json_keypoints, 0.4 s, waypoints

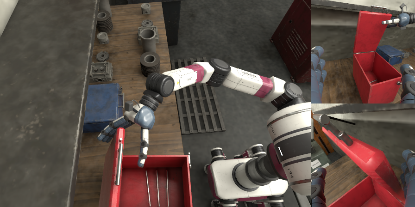R 750 -6 1455, 56 78 -26, 78 -61 -15, 126, tips 0 -75 145, 23 74 147, 0 74 147, -23 75 146. L 420 298 1415, 90 -43 -7, -43 -90 0, 126, tips 0 76 145, 23 -74 147, 0 -74 147, -23 -74 147. Camera 640 167 2014, 0 -50 -87, -100 7 -4
{"right": {"points": [682.3, -100.0, 1485.8, 693.1, 38.6, 1465.5, 806.9, -50.5, 1444.0], "thumb": [0.0, -75.4, 145.1], "index": [23.0, 73.7, 146.7], "middle": [0.0, 73.9, 146.6], "ring": [-23.0, 75.1, 146.1]}, "left": {"points": [311.7, 349.6, 1423.6, 388.1, 231.9, 1415.5, 451.2, 363.7, 1415.1], "thumb": [0.0, 75.7, 144.9], "index": [23.0, -74.1, 146.5], "middle": [0.0, -74.1, 146.5], "ring": [-23.0, -74.1, 146.5]}}

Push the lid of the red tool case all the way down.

{"right": {"points": [637.4, -97.9, 1487.9, 618.4, 38.0, 1457.4, 742.2, -31.3, 1422.2], "thumb": [0.0, -75.3, 145.1], "index": [23.0, 73.6, 146.8], "middle": [0.0, 73.6, 146.8], "ring": [-23.0, 74.6, 146.5]}, "left": {"points": [311.6, 349.3, 1423.7, 388.1, 231.7, 1415.5, 451.2, 363.5, 1415.2]}}
